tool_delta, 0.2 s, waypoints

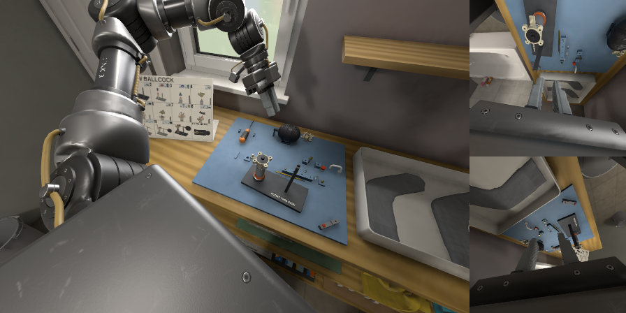R 503 302 138, -38 83 41, -73 0 -68, 38. L 118 273 419, 43 83 -37, 65 0 76, 18. Base. Head 41 50. Camera 1400, 0 76 65, 100 0 0

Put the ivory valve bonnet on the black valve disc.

R499500500500500500500 L500500500500500501500 B500500568 E495500
